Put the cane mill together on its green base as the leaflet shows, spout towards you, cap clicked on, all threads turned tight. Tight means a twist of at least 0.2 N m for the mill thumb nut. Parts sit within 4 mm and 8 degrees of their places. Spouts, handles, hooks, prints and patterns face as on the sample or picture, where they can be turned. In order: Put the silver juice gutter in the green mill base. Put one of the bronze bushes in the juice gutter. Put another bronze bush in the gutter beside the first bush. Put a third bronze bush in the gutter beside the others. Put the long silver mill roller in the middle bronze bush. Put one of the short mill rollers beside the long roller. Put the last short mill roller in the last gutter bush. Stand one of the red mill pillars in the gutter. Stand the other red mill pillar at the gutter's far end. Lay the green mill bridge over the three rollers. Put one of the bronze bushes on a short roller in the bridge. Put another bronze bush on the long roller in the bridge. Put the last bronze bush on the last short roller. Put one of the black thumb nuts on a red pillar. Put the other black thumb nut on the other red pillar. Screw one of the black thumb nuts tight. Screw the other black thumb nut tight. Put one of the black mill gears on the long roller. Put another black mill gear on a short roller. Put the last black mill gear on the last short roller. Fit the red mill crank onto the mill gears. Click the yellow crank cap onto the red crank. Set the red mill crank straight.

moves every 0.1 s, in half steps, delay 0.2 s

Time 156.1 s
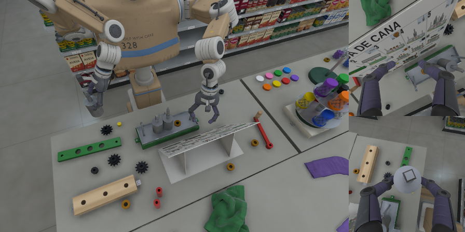C557 R419656366455585473449500586048t500468646i500533646e408562395 L534666353498597474400500508051t500534646i500466647e548592425

hold
hold
R504490503
hold
hold
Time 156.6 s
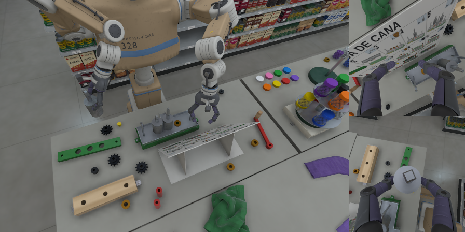C557 R419656366455585473449500586048t500468646i500533646e408562395 L534666353498597474400500508051t500534646i500466647e548592425

R503490505
hold
hold
B501500503
B502502512
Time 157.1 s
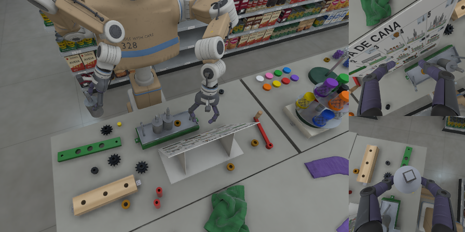C557 R419656365455585473448500586048t500468646i500533646e409563395 L534666353498597474400500508051t500534646i500466647e548592425

B505504525
B507507539
B510509551
B511511562
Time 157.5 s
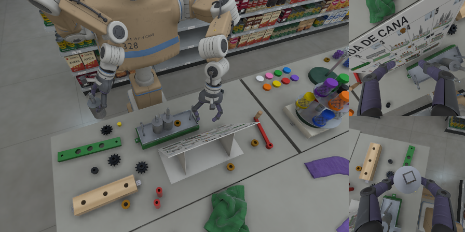C557 R430657361457585469442500581048t500468646i500533646e416563391 L546666359500597474400500500051t500534646i500466647e552592430

B513513570
B514514577
B515514581
B515514581
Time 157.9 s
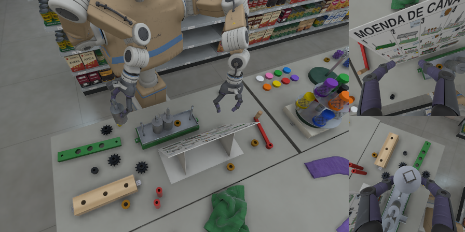C557 R455657356463585462429500570048t500468646i500533646e438563382 L570666373504597474401500483051t500534646i500466647e565592447

B515515580
B514514576
B512512569
B511511560
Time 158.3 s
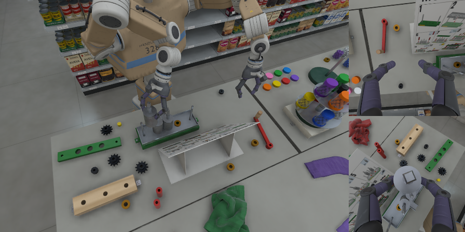C557 R488657356472585455415500552048t500468646i500533646e465563377 L596666398510597476408500461051t500534646i500466647e574592468

B509509548
B507506536
R496490502 B504503523
hold
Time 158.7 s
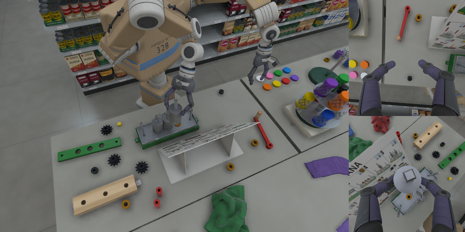C557 R509656360479585451408500539048t500468646i500533646e483563377 L610666417513597477414500448051t500534646i500466647e578592484

hold
hold
hold
hold
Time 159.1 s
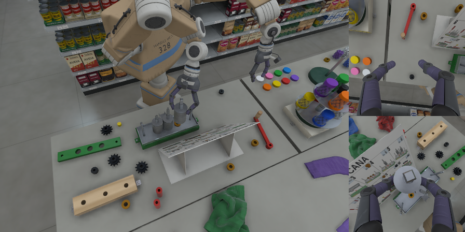C557 R511656360480585451407500538048t500468646i500533646e485563377 L610666419514597478415500447051t500534646i500466647e578592485

hold
hold
hold
hold
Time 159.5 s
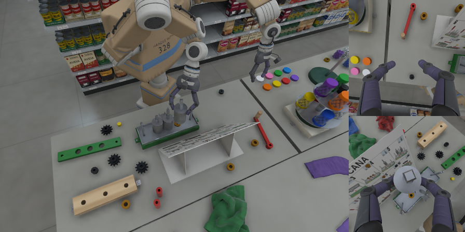C557 R511657360480585451407500538048t500468646i500533646e485563377 L611666419514597478415500447051t500534646i500466647e578592485

R498488505500502500500
R501490506500506500500
R502492508500512500500
R501496511500516500500
R502500512500520500500
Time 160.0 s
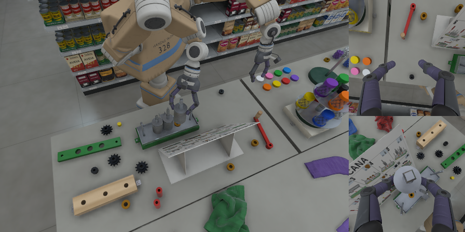C557 R511657360478585452409500542048t500468646i500533646e486563377 L611666419514597478415500447051t500534646i500466647e578592485

R501504515500524500500
R502510517500528500500e530520513
R503514519500530500500e531518519
R504516520499530498500e532522517
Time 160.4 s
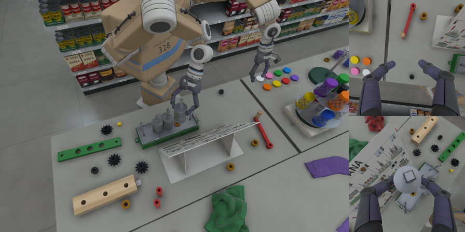C557 R511661362469585458419500558048t500468646i500533646e490567378 L611666419514597478415500447051t500534646i500466647e578592485

R504518523499530498500e532526508
R502522524500530500500e531530503
R500522525500530500500e530532502
R499522528500528500500e528532501
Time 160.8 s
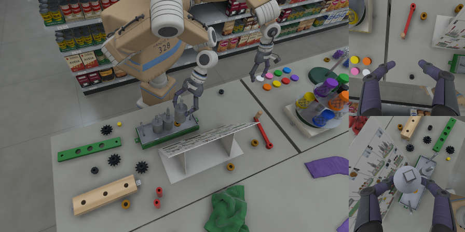C557 R512666366462585464431500573048t500468646i500533646e496572379 L611666419514597478415500447051t500534646i500466647e578592485

R498522530500528500500e528534501
R499522532500528500500e526532502
R499522535500530500500e523532501
R500520537500528500500e522532502
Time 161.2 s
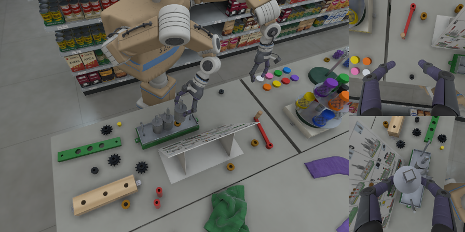C557 R512673371455585472447500585048t500468646i500533646e501578378 L611666419514597478415500447051t500534646i500466647e578592485

R498518538500528500500e521532500
R497516536500526500500e518528499
R498512533500524500500e515524499
R498508526500520500500e512520500
